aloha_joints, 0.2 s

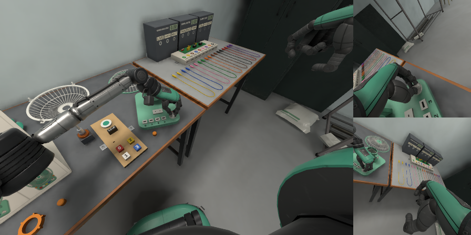R joints 1 68 60 126 85 -109 17, 340 -419 327, 1 0 -100, 100 1 1, 32, tips 15 15 109, 15 80 109, 6 44 74, -10 40 66, -21 39 60. L joints 73 8 -70 70 87 -62 -39, 509 -141 53, -2 -8 -100, 0 100 -8, 2, tips 15 -39 123, 24 -55 126, 7 -56 125, -10 -43 56, -22 -42 50. Torso joints 222. Base. Camera 143 -25 468, 61 -23 -76, -30 -95 5
[1.279, 0.139, -1.217, 1.214, 1.514, -1.084, -0.687, 0.02, 0.015, -0.039, 0.123, 0.024, -0.055, 0.126, 0.007, -0.056, 0.125, -0.010, -0.043, 0.056, -0.022, -0.042, 0.050, 0.023, 1.192, 1.042, 2.201, 1.483, -1.907, 0.305, 0.33, 0.015, 0.015, 0.109, 0.015, 0.080, 0.109, 0.006, 0.044, 0.074, -0.010, 0.040, 0.066, -0.021, 0.039, 0.060, 0.222, 0.000, 0.000, 0.000]

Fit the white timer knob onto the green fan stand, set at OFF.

[1.280, 0.138, -1.218, 1.213, 1.512, -1.087, -0.684, 0.00, 0.019, -0.069, 0.108, 0.020, -0.037, 0.118, 0.006, -0.041, 0.117, -0.010, -0.044, 0.054, -0.022, -0.043, 0.050, 0.023, 1.192, 1.041, 2.200, 1.482, -1.906, 0.305, 0.33, 0.016, 0.014, 0.109, 0.015, 0.081, 0.109, 0.006, 0.043, 0.074, -0.010, 0.040, 0.066, -0.021, 0.039, 0.060, 0.222, 0.000, 0.000, 0.000]
